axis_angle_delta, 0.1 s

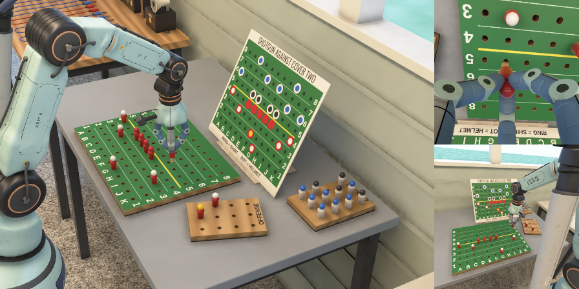R 365 206 135, 0 3 -100, 15 99 3, 9, tips 0 -11 145, 11 5 145, -11 7 145. Base. Camera 190 -1247 1092, 17 82 -55, 98 -20 1

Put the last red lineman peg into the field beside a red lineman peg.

position: -2.3 4.8 -0.2; rotation: 0.83 0.55 0.00 0.7; gripper: 2.0; thumb: 0.0 2.3 -1.5; index: -3.0 -1.1 -2.2; middle: 3.0 -2.0 -2.5
